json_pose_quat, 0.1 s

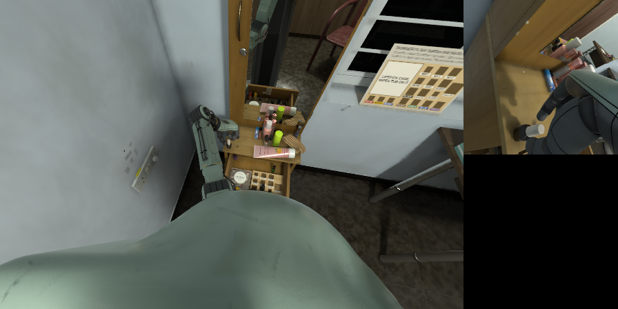R 642 170 201, -15 -14 -98, 74 -67 -2, 18, tips 19 30 149, 20 82 150, 8 52 89, -14 48 79. Base. Camera 96 17 1005, 50 13 -86, 25 -97 0
{"arm": {"position": [0.642, 0.170, 0.201], "rotation": [0.035, 0.910, 0.402, -0.098], "gripper": 0.018, "thumb": [0.019, 0.030, 0.149], "index": [0.020, 0.082, 0.150], "middle": [0.008, 0.052, 0.089], "ring": [-0.014, 0.048, 0.079]}, "base": [0.000, 0.000, 0.000]}

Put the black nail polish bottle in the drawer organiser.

{"arm": {"position": [0.642, 0.171, 0.201], "rotation": [0.053, 0.904, 0.408, -0.117], "thumb": [0.020, 0.029, 0.149]}}
